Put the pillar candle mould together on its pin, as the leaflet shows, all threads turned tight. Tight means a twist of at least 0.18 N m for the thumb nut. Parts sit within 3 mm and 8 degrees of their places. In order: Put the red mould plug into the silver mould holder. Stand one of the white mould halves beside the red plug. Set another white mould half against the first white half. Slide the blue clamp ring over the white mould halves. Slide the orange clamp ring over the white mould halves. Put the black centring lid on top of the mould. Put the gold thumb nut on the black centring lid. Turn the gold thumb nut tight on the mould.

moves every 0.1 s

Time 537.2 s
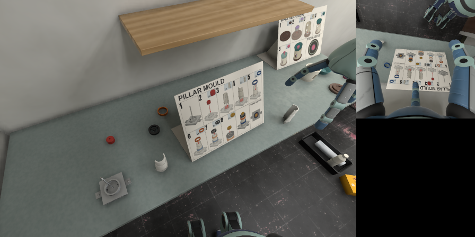C553 R589574321499600500400499492142t500418647i571541647m429541647e550505244

hold
B502499504
B506495514
B512491528
B518487543
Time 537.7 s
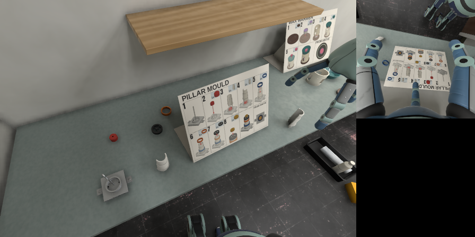C553 R589574321499600500400499492142t500418647i571541647m429541647e549505244

B523484554
B527481562
B530479570
B531479573
B532479574
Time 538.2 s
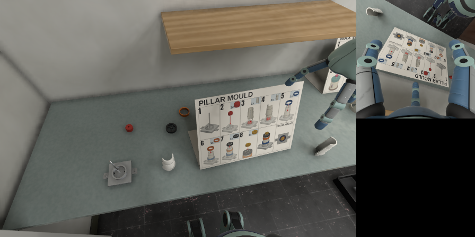C553 R589574321499600500400499492142t500418647i571541647m429541647e548505243

B532479572
B528481565
B525483558
B520486548
B515490535
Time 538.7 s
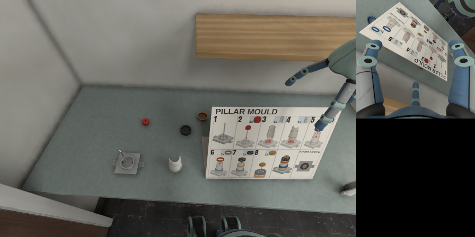C554 R589574321499600499400499492142t500418647i571541647m429541647e549505243

B508494521
hold
hold
hold
hold
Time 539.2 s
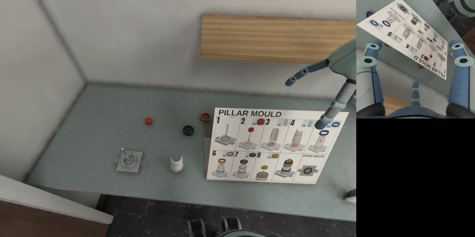C553 R589574321499600500400499492142t500418647i571541647m429541647e550505245

hold
hold
hold
R492498503t500508500i493496500m507496500
R481497506t500512500i490494500m510494500
